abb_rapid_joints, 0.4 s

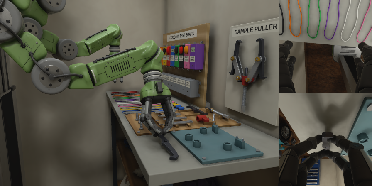R joints -6 -30 56 81 94 142 125, 392 -286 36, -4 -49 -87, 100 -7 -1, 6, tips 18 -12 146, 18 10 147, -18 5 146, -18 -7 146. L joints 27 -37 90 61 63 -152 127, 393 355 119, 0 0 -100, 0 -100 0, 126, tips 18 74 147, 18 -74 147, -18 -74 147, -18 74 147. Torso joints 766. Base. Camera 153 -828 259, 30 94 -18, 95 -31 -1
T_ROB_R: MoveAbsJ [-6.0,-30.2,55.6,81.4,94.1,141.5,125.0], vmax, fine, tool0;
T_ROB_R: g_MoveTo 6.0;
T_ROB_R: Set_thumb [18.4,-11.9,146.4];
T_ROB_R: Set_index [18.4,10.1,146.8];
T_ROB_R: Set_middle [-18.4,4.6,145.9];
T_ROB_R: Set_ring [-18.4,-6.9,145.6];
T_ROB_L: MoveAbsJ [26.8,-36.7,90.4,60.6,63.3,-151.8,126.5], vmax, fine, tool0;
T_ROB_L: g_MoveTo 126.1;
T_ROB_L: Set_thumb [18.4,74.0,146.6];
T_ROB_L: Set_index [18.4,-74.1,146.5];
T_ROB_L: Set_middle [-18.4,-74.1,146.5];
T_ROB_L: Set_ring [-18.4,74.1,146.5];
Set_torso [765.7];
Set_base [0.0,0.0,0.0];

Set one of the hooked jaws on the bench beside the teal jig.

T_ROB_R: MoveAbsJ [-4.2,-28.5,51.3,83.1,100.4,138.2,127.6], vmax, fine, tool0;
T_ROB_R: g_MoveTo 0.0;
T_ROB_R: Set_thumb [18.4,-3.7,143.3];
T_ROB_R: Set_index [18.4,-2.1,141.3];
T_ROB_R: Set_middle [-18.4,-4.7,141.7];
T_ROB_R: Set_ring [-18.4,2.1,141.5];
Set_base [0.0,0.1,0.0];
